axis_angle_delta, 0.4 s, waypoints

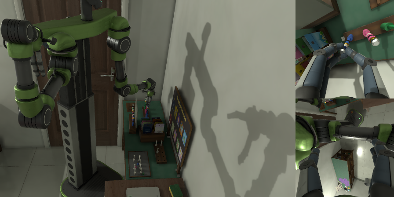R 189 -404 1703, -23 36 -90, 56 -71 -43, 126, tips 0 -75 146, 12 74 147, -12 74 147. L 136 609 886, 6 -24 -97, -23 94 -25, 0, tips 0 9 144, 12 -10 147, -12 2 143. Base. Camera 1021 -940 2165, -42 71 -56, 83 55 9

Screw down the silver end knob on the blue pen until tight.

right position: -0.1 0.0 0.0
left position: 0.0 0.1 0.1; rotation: 0.03 -0.04 -1.00 6.5; gripper: 0.5; thumb: 0.0 -0.1 0.4; index: 0.0 0.3 -0.1; middle: 0.0 -2.5 0.8
base: 0.0 0.0 0.0
